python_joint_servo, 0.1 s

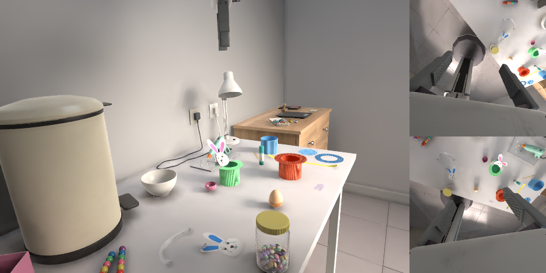R joints -11 125 8 116 -69 28 127, 368 -456 428, 0 0 -100, 0 -100 0, 104. L joints 153 -5 -123 110 -30 47 -148, 373 -58 497, 0 0 -100, 0 -100 0, 104. Torso joints 732. Camera 396 190 373, 5 -96 -26, -100 -4 -7
right.servo_j([-0.191, 2.177, 0.139, 2.018, -1.211, 0.490, 2.211])
right.gripper.move(0.104)
left.servo_j([2.665, -0.083, -2.142, 1.916, -0.530, 0.815, -2.585])
left.gripper.move(0.104)
torso.move(0.732)

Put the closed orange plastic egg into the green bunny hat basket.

right.servo_j([-0.199, 2.172, 0.138, 2.023, -1.204, 0.480, 2.218])
left.servo_j([2.659, -0.086, -2.144, 1.921, -0.527, 0.805, -2.582])
torso.move(0.739)
